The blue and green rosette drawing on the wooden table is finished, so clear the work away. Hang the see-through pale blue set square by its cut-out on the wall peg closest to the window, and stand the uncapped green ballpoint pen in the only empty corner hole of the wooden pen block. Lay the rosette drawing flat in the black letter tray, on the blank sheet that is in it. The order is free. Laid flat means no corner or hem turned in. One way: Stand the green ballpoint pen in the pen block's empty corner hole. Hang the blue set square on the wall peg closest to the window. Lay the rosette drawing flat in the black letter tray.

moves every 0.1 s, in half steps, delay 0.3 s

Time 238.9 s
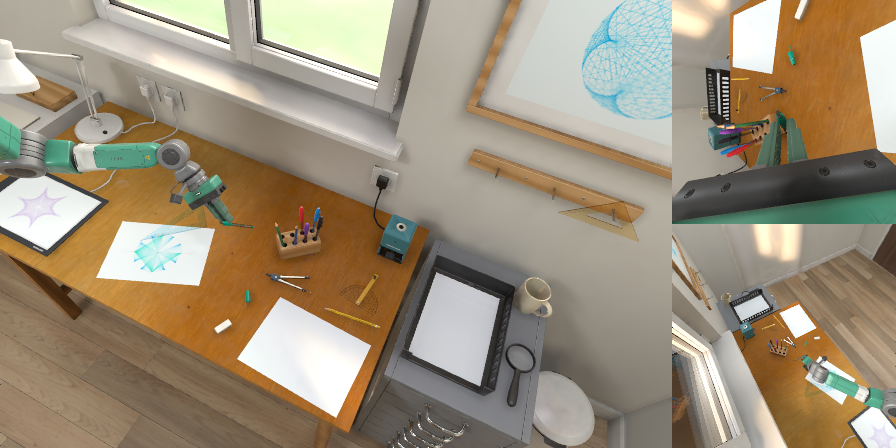C552 R446730430558571460420558487010e327682435

R553460547451456529500
R551462543451456529500
R555464540453458528500
R564478513463466521500
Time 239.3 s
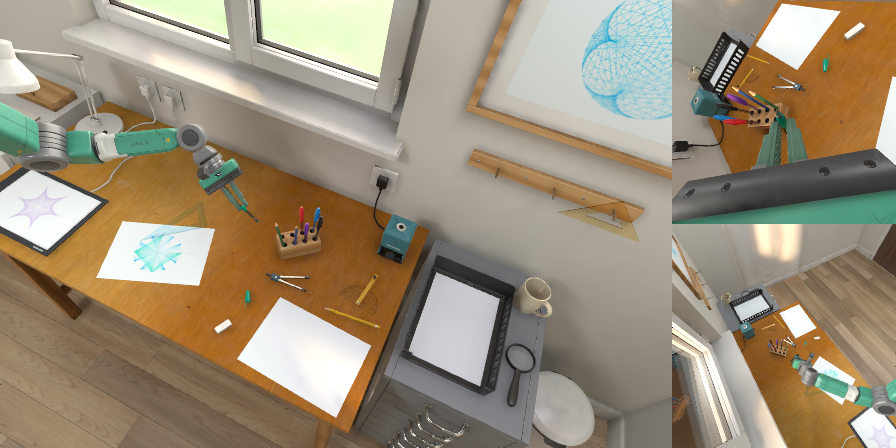C552 R456723439557568454421531447010e339678442

R576492487475476514500
R570504468488488508500
R556508467
R531508478
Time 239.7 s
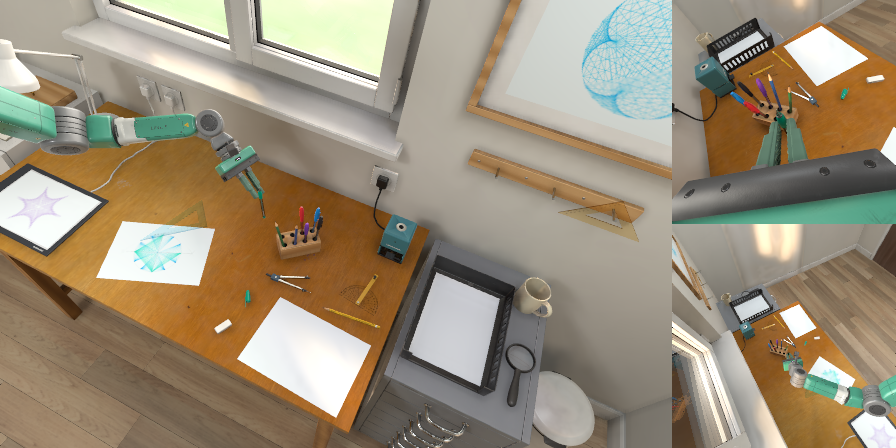C552 R466718443558565450432505427010e347673448

R514504488
hold
R499500498500500500500
hold
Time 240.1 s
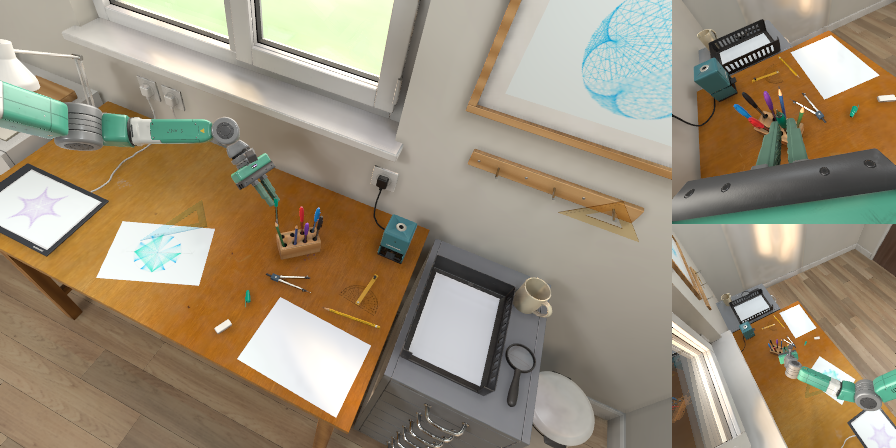C552 R476719437558564450435500424010e358670448

R506510498
R518528493
R522538492
R516540494497500500500
R509536498
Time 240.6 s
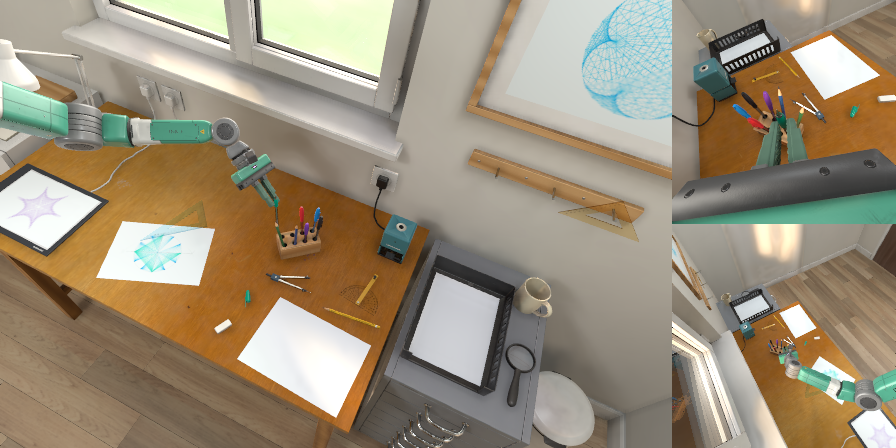C552 R476720437558564450435500424010e358670448

R503534500500500500500
R500536497
R500546500
R499552498
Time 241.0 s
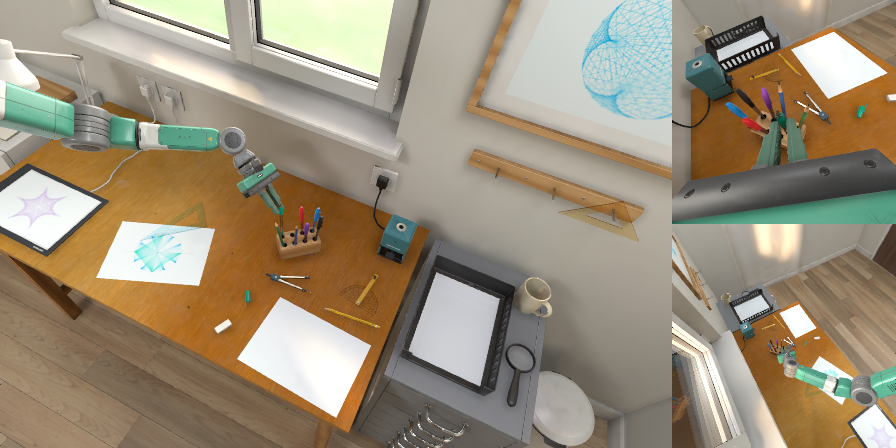C552 R479727436558563449435499424010e363668446

R498550501
R498536501
R500520500
hold
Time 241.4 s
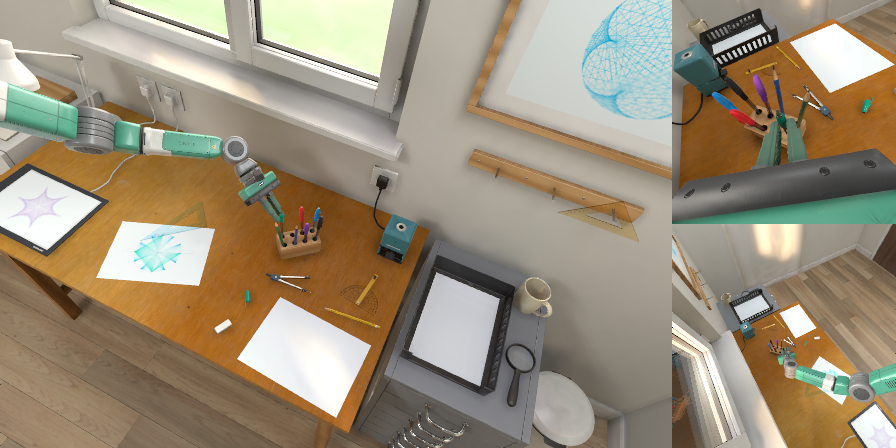C552 R479736436558564449434500425010e367668444

hold
hold
R500498500500500500510
hold
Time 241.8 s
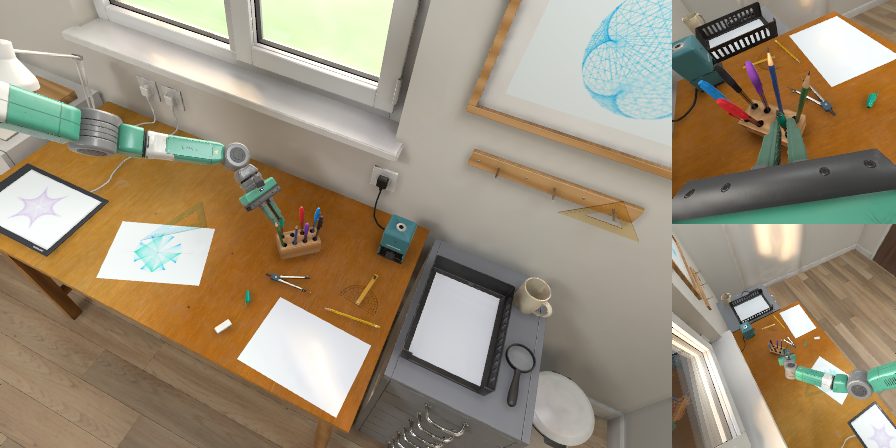C552 R479740436558564449434500424010e369668442

R500500500
hold
hold
hold
R480486517
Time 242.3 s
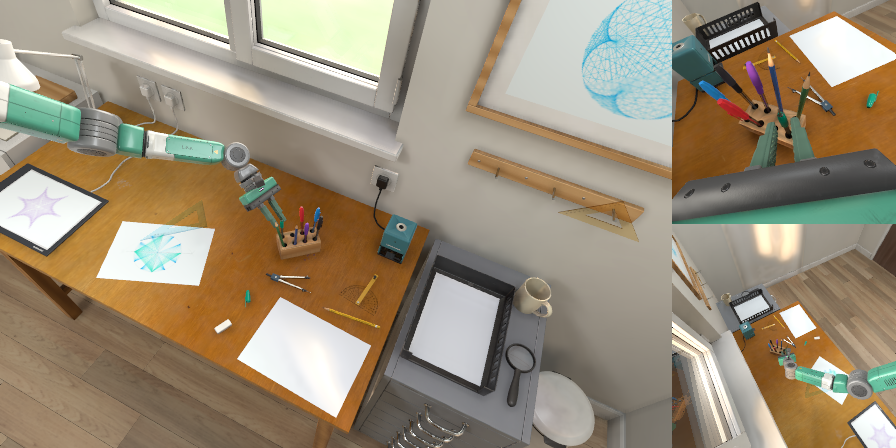C552 R479740436558564449434500424020e369668442

R459474532502502499500e446518514
R427474541510512499500e425524517
R410482533520526496500
R395498522532542494500
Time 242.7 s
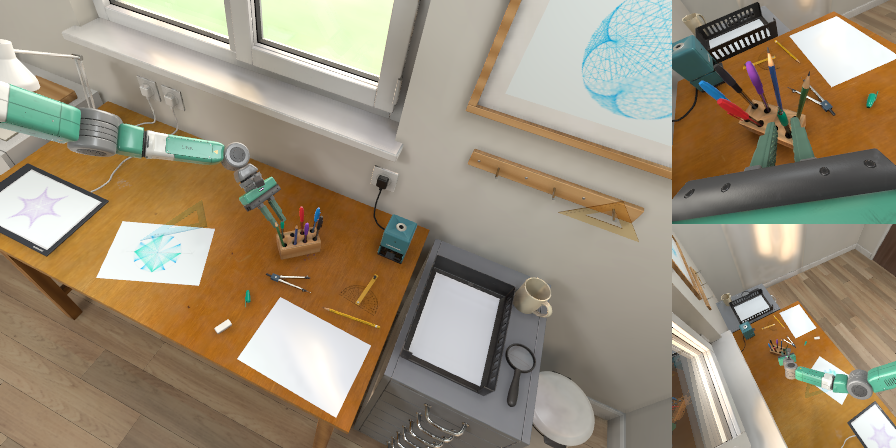C552 R477739437558564450435500424020e364670444

R386514511539552493500
R385522504543558492500
R385524501546560492500
R388524504544562493500e427516492
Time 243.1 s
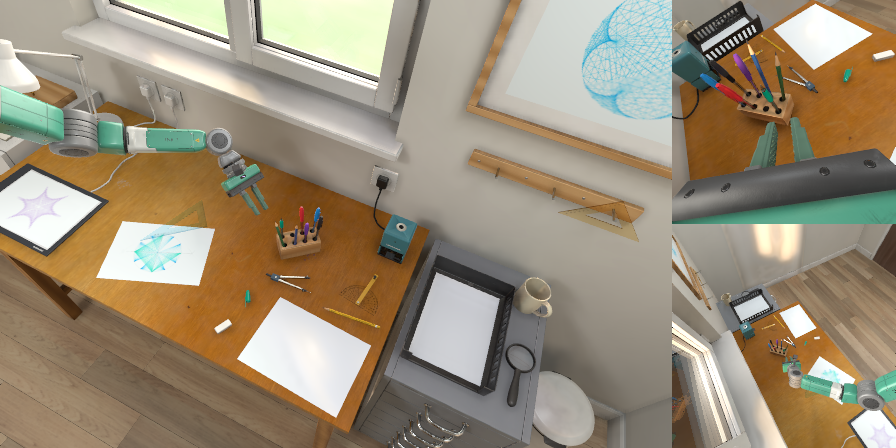C552 R462736443552569450424510435020e352673446

R395524504543562495500e433510492
R403524504540562494500
R407522506539564496503
R415522505538566499500
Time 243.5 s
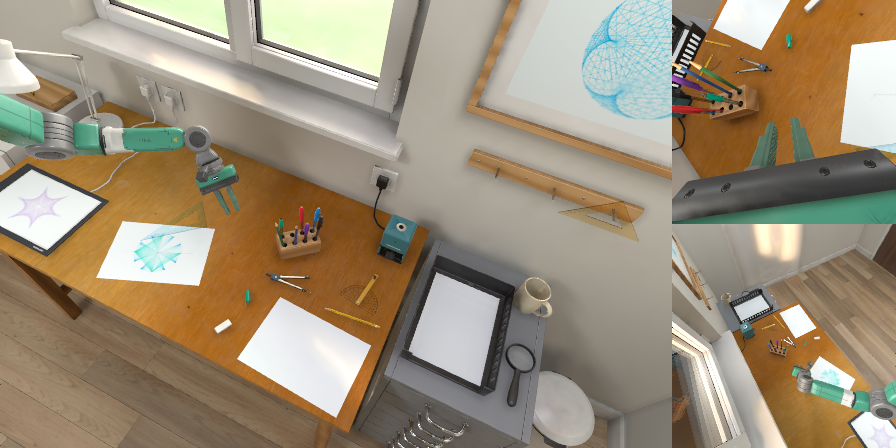C552 R440740444538581455408529474020e337677445

R423520506537566500503
R433520505534566503500
R439518505532566504500
R444518506531566505500
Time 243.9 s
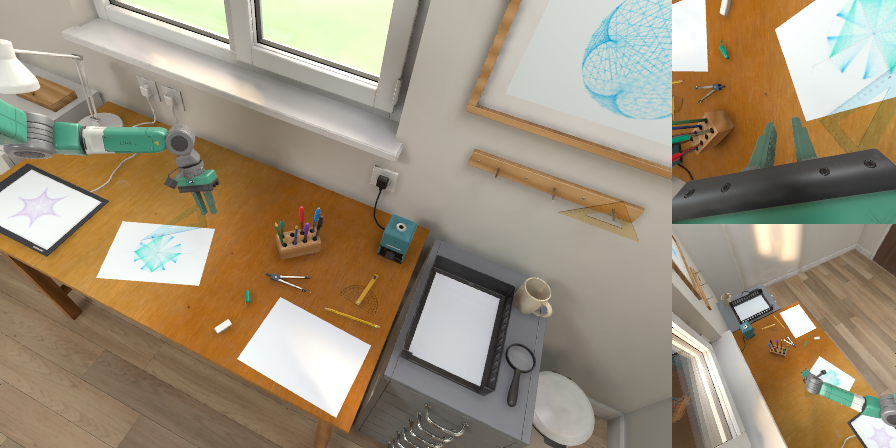C552 R422744445524591465408533522023e325676446

R450516506531566505504
R454516508529566506500
R457514505529562506500
R464512504522550505500e497478524
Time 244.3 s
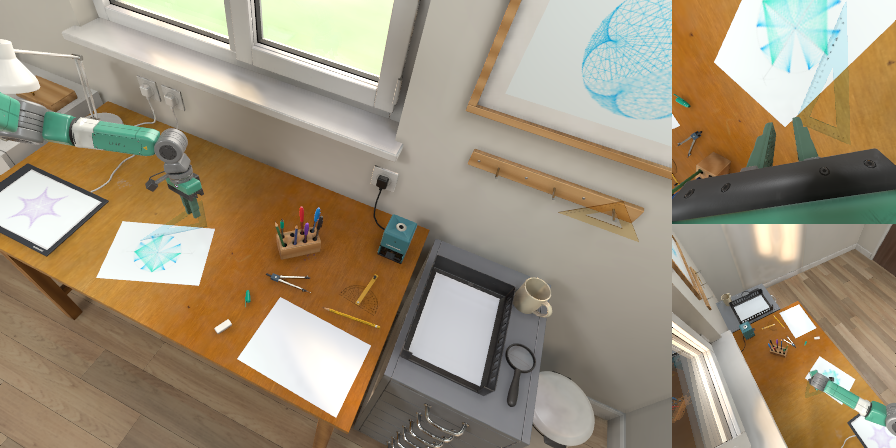C552 R409748446508598481431519570029e320669455

R474508504517536504500
R487504503510518502500
hold
R499500498500502500500
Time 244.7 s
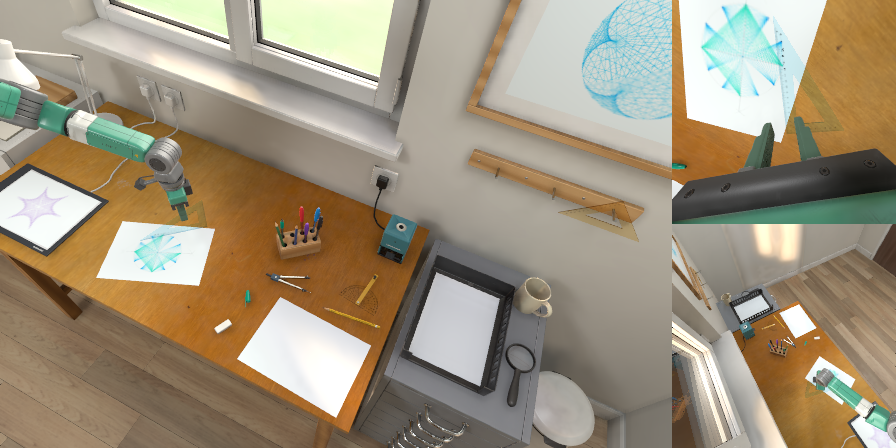C552 R402750448501600496460504591029e320664460

hold
hold
hold
R500518503
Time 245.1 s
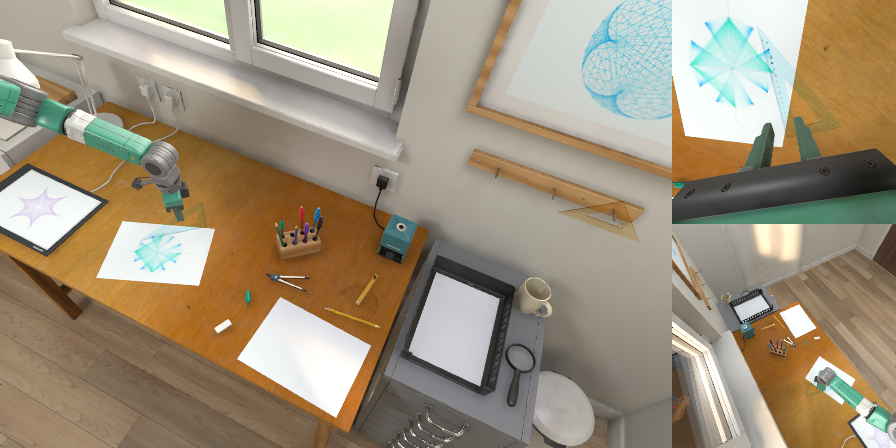C552 R400751448500600500468500595029e320663461

R500536503500498500497
R498556501
R498562501
R498558501
R498544501
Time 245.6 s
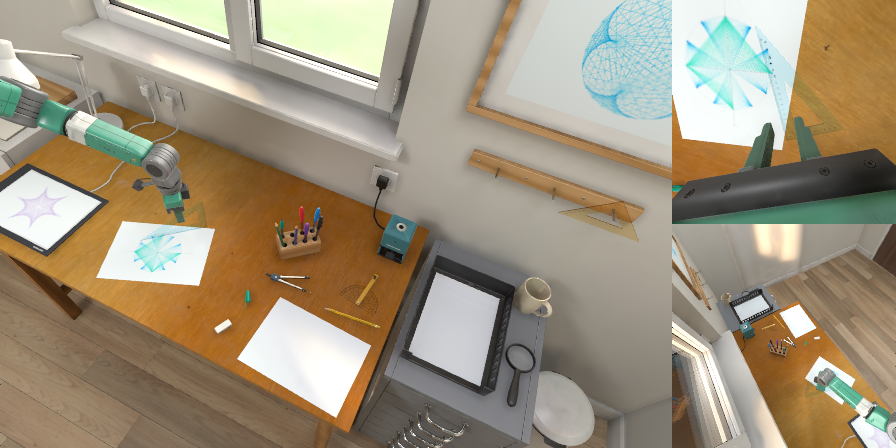C552 R400755448500600500467500594026e321665460

R500530500
R500520500
R500512500
R500508500
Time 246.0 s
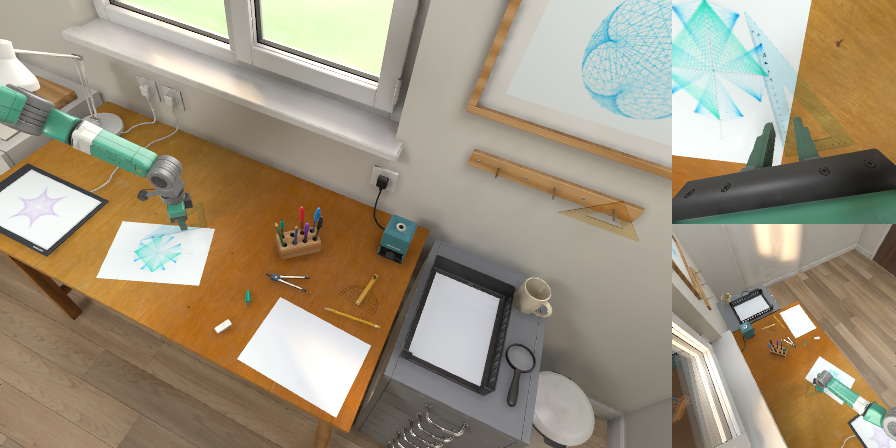C552 R400766448500600500467500594026e323668457

R502506499
hold
R500502500
hold
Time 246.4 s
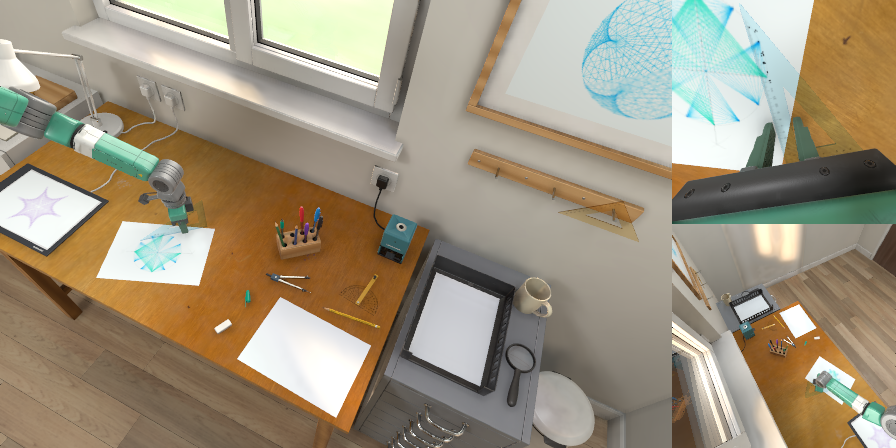C552 R400768448500600500467500594026e324668456

hold
hold
R500502500500500500496
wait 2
R499502498500500500496
hold
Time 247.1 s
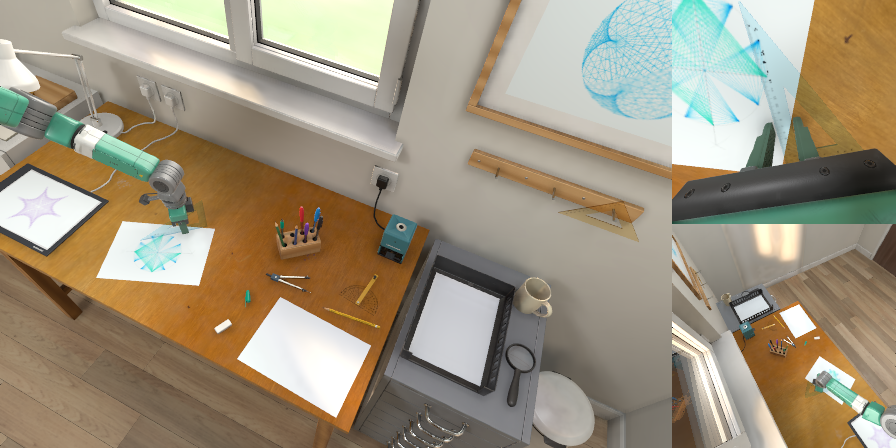C552 R400769448500600500467500594023e324668456

R500502500500500500496
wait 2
R499476498
R503448500502500499500
R526422506511492491500e481488511
R554414511520484480500e487496500
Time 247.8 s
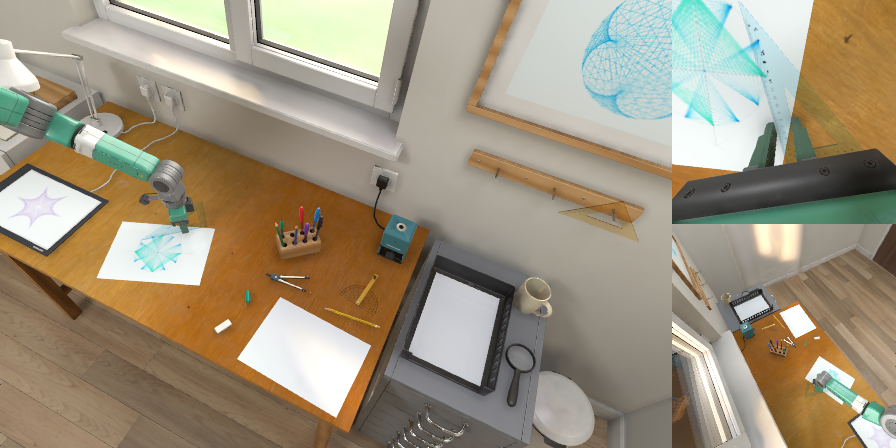C552 R400767448500600500467500594022e324668457

R584412512529476470500e501510489
R605414518537472460500e516520478
R618416520542468456500e531530468
R617414523542466453500e541534462
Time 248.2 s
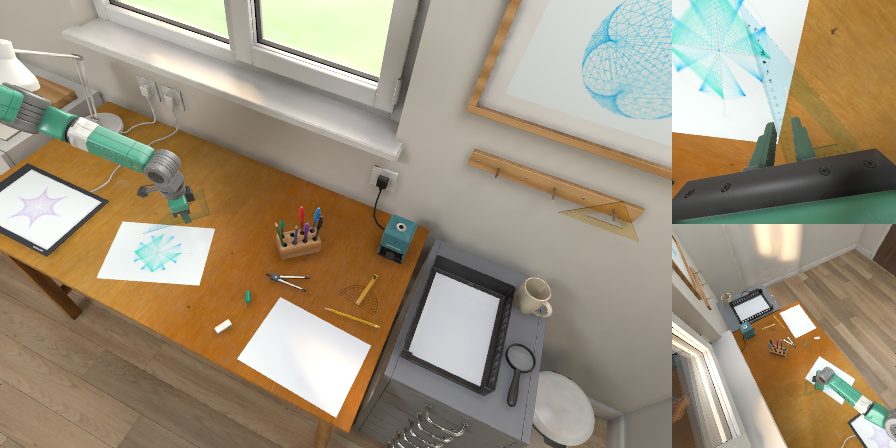C552 R406754450508599508461495592022e321667458

R617412523540468452500e548534458
R616410521539470450500
R615410523538472449500
R616408524537474445500
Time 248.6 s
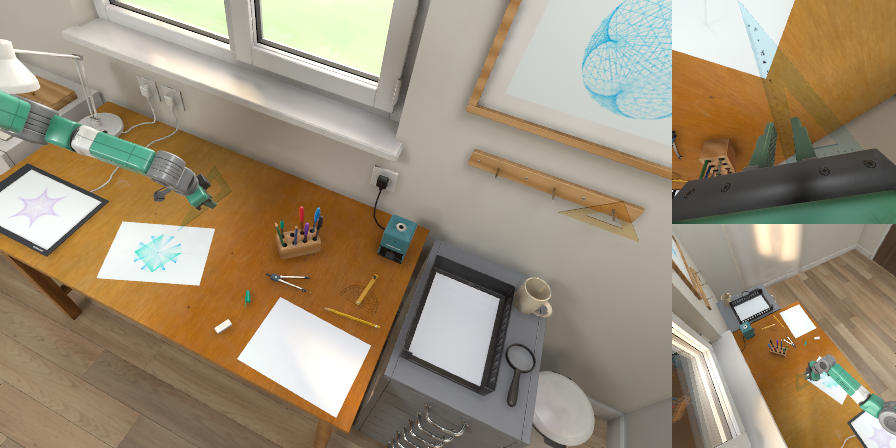C552 R431735454532586541437487577022e329673451

R615408523535478443500
R613406521534480442500
R613404521533484440500
R612404523533486440500
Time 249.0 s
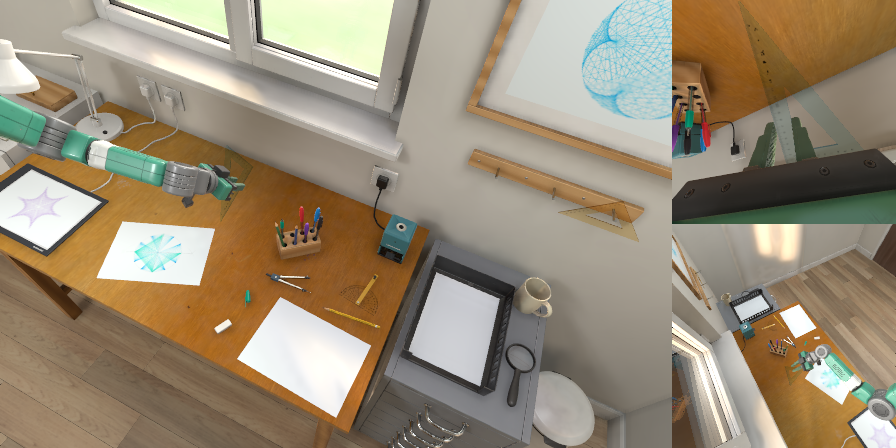C552 R450720458546563562423493564022e338676445

R606408522530488443500
R599412517528488447500
R580428513523490456500
R559446507517494467500
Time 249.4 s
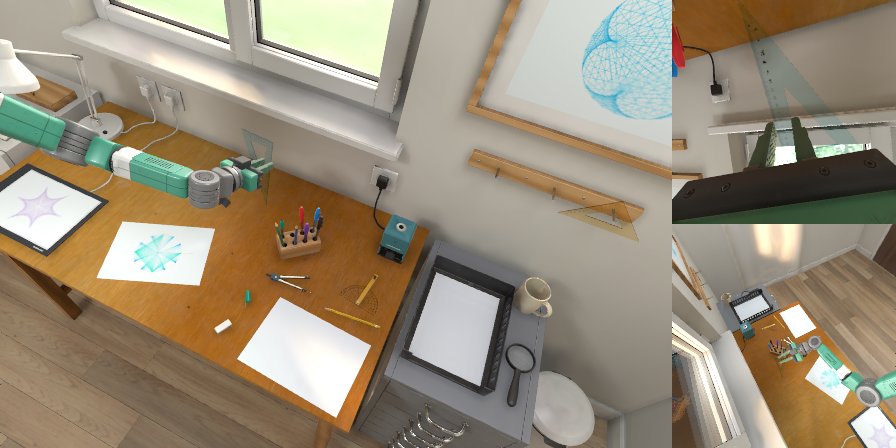C552 R471702463556528578417512555022e353676441

R530472504510498481500
R511490501
hold
hold
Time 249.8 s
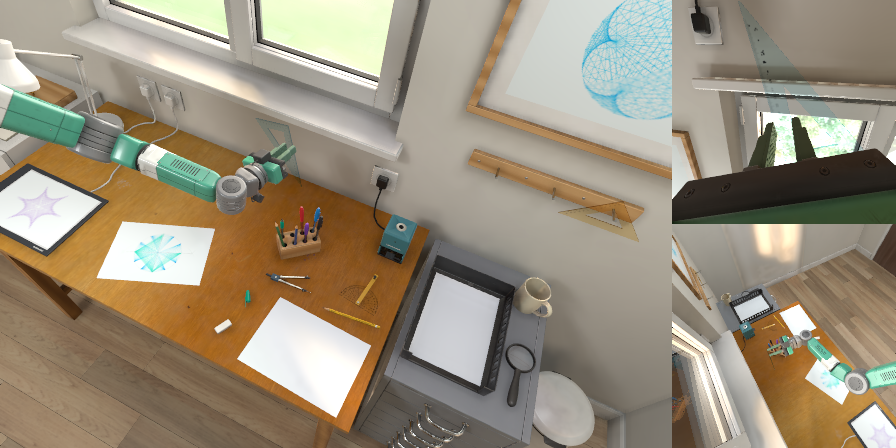C552 R486689465555501583420527553022e372668439

hold
B503500501
B509499501
B517499502
B525500503
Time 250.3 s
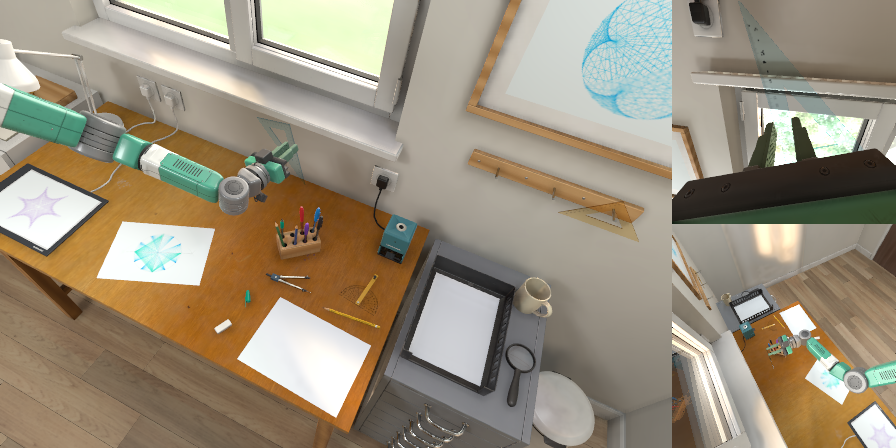C552 R486689465555500583420528553022e373668439

B532500505
B539499506
B545499507
B551499507
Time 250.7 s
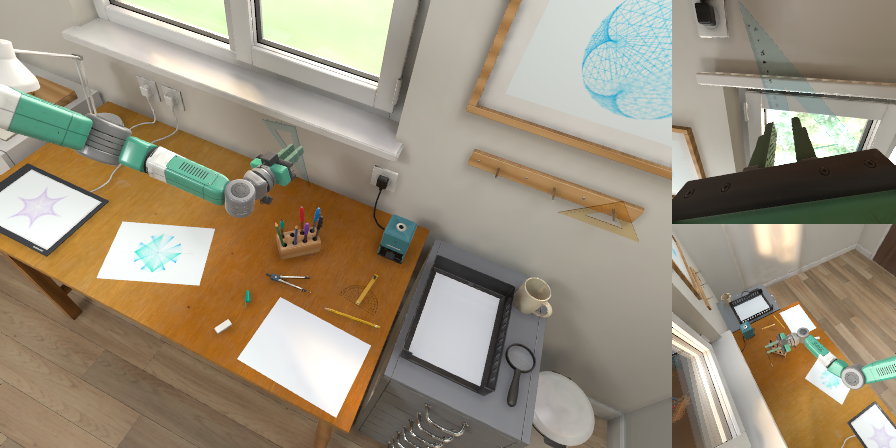C552 R491689464555500584420527553022e378668436

B556499508
B559498508
B564497509
B567497510
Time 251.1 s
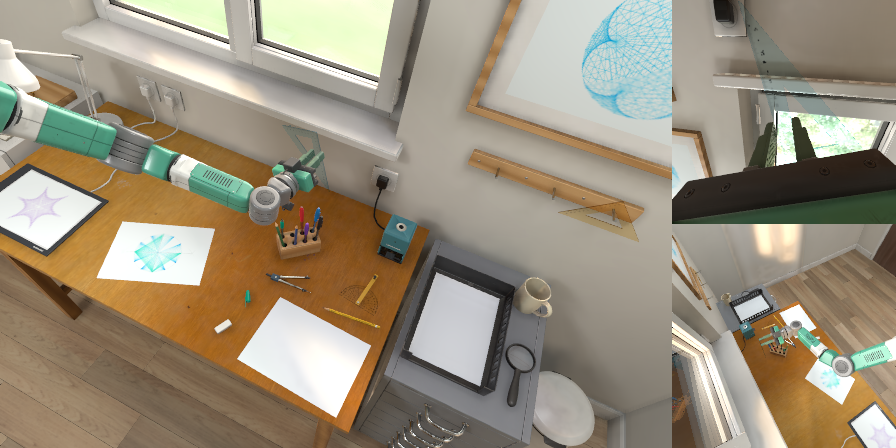C552 R509689458553500585418528551022e399668427

B570497510
B571496510
B573495510
B573494511
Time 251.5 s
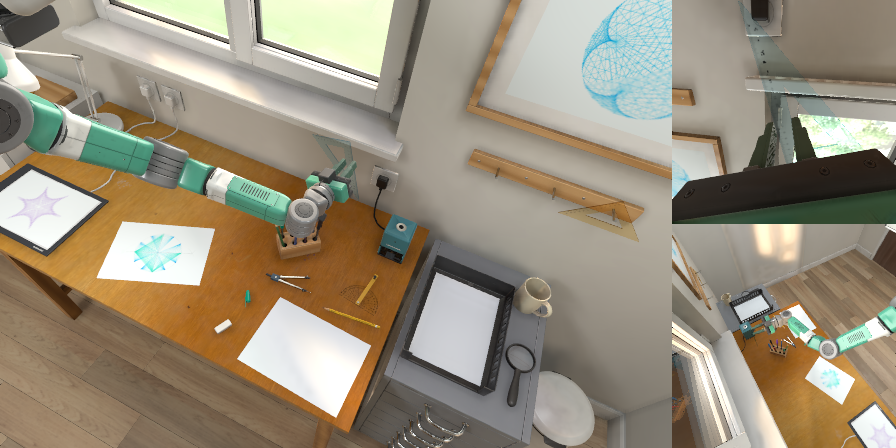C552 R532689451551500586417528549022e423668416

B574494511
B572494510
B570493510
B569492510
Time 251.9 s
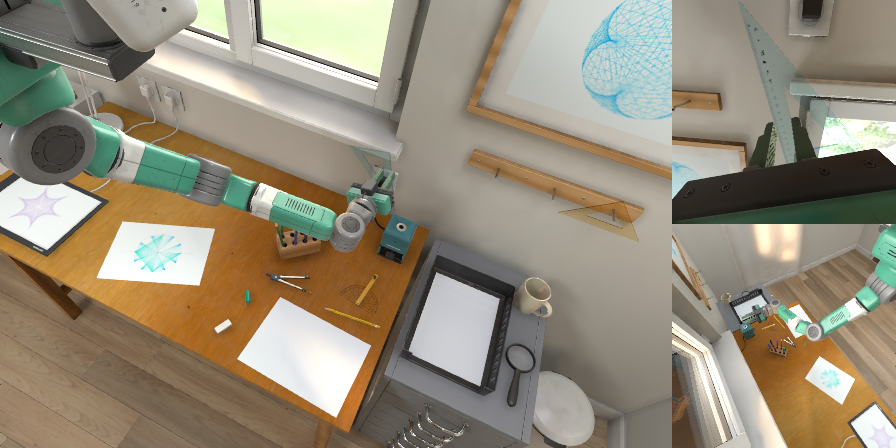C552 R558689442548500588416528546022e451668404

B565492509
B562493509
B556493508
B551493508
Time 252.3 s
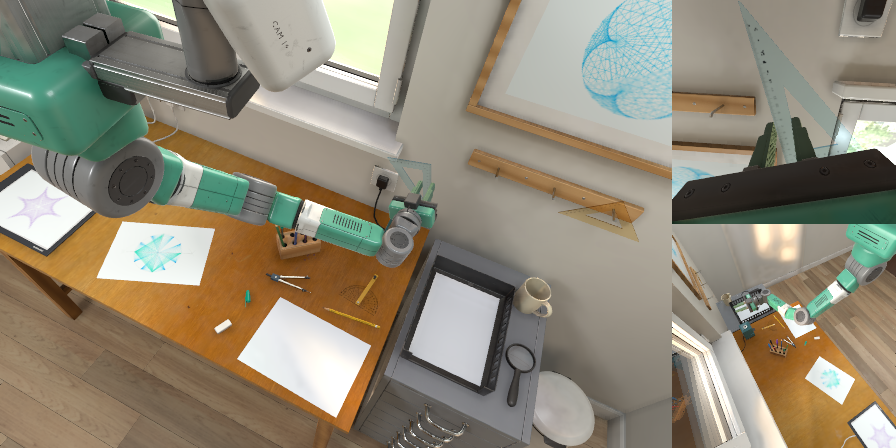C552 R580689435546500589414528544022e470668396

B545493507
B540494506
B534495504
B527496503
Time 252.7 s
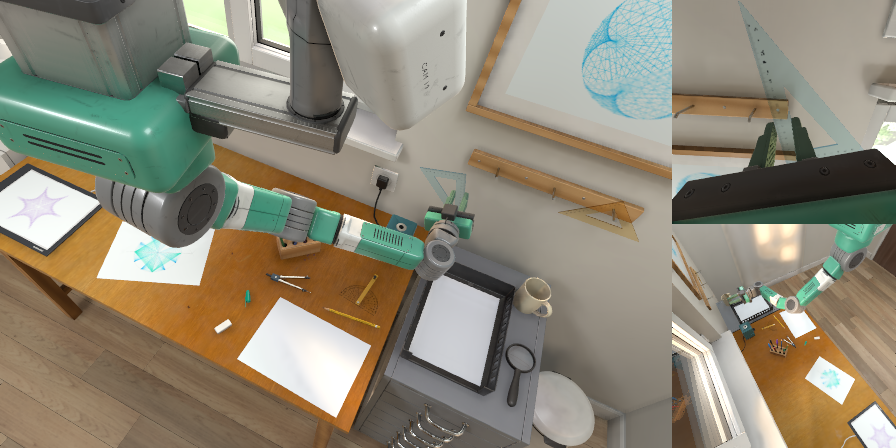C552 R602689427543500590413527541022e495668384

B520497503
B513498502
hold
hold
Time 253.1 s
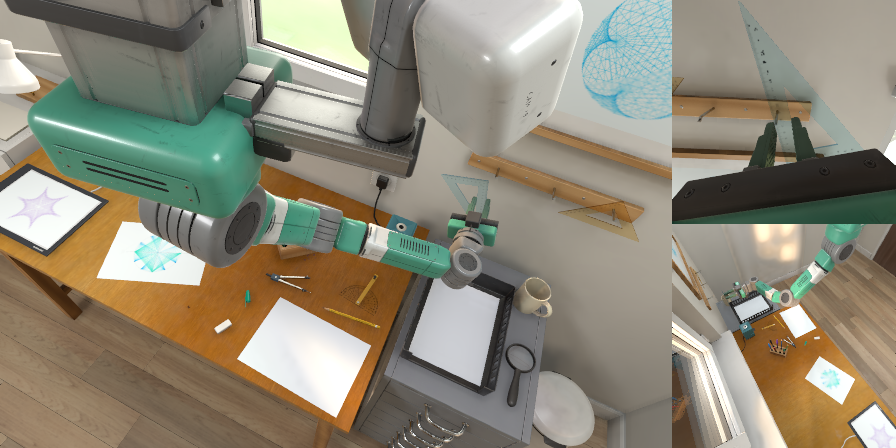C552 R613689423542500591413528540022e506668380

hold
hold
hold
R524496503
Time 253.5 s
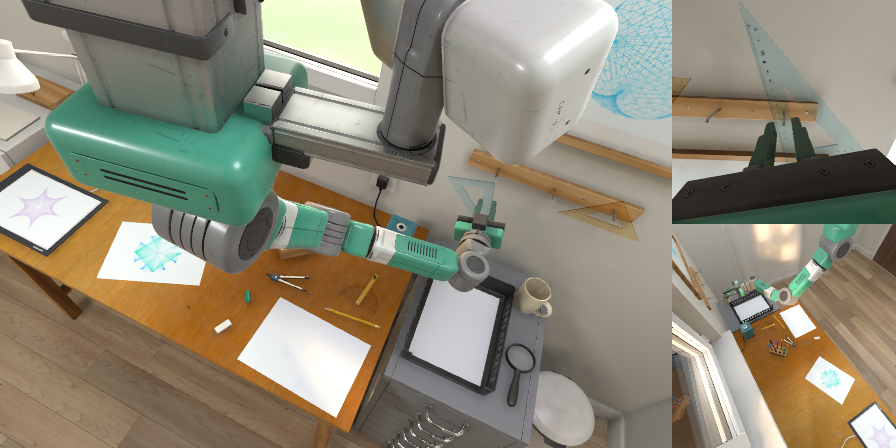C552 R615689423542500591413527540022e507668379

R545490506
R559486507
R551488504
R533494501
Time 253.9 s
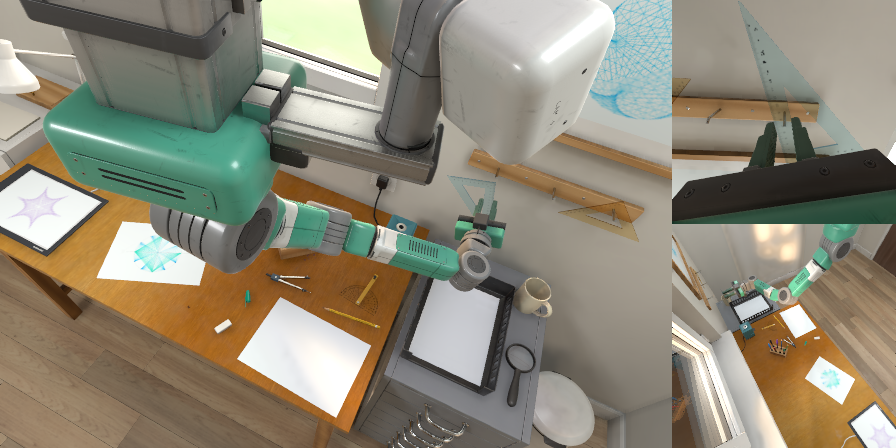C552 R619688424542499591413527540022e511666379

hold
hold
R500500500500502500500
hold
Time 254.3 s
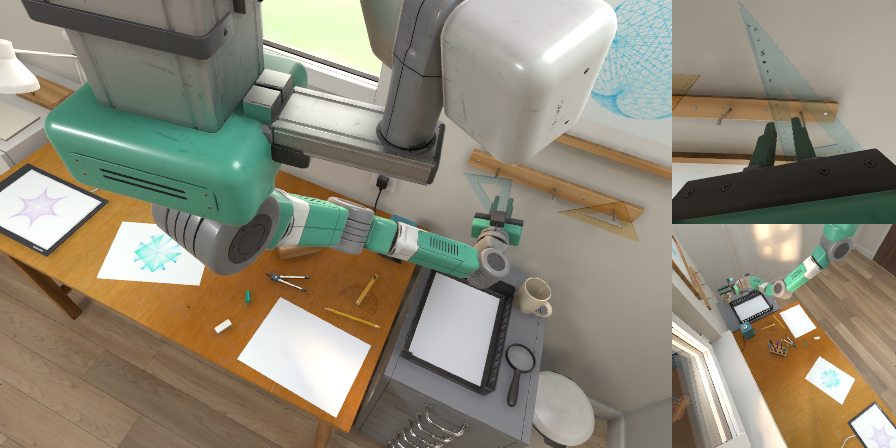C552 R626686424542500591413528540022e518662377

hold
R508498522
R517496544
R524494559
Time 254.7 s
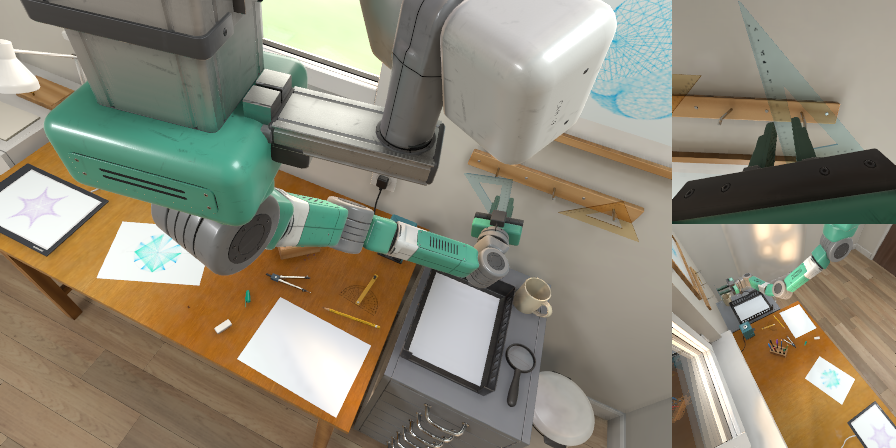C552 R626686424542500591413528541022e518662378

R524498556
R521504548498500501500
R513510539
R505516527
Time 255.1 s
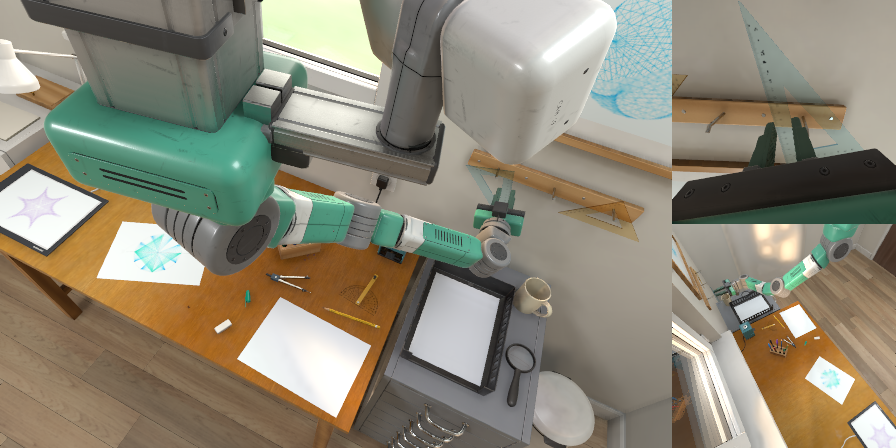C552 R629686432542499591413528541022e522659378

R497522521
R496524517
R496524514
R499514508
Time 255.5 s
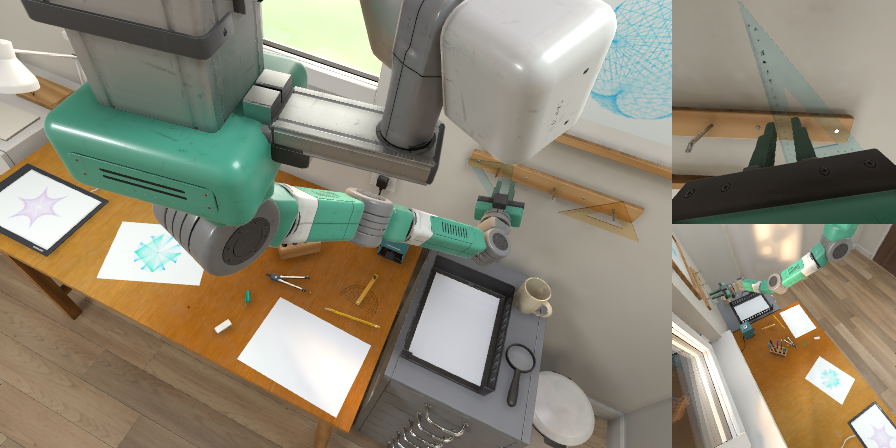C552 R631689440542500591413527541022e527654377

R498506501
R500502500
hold
hold
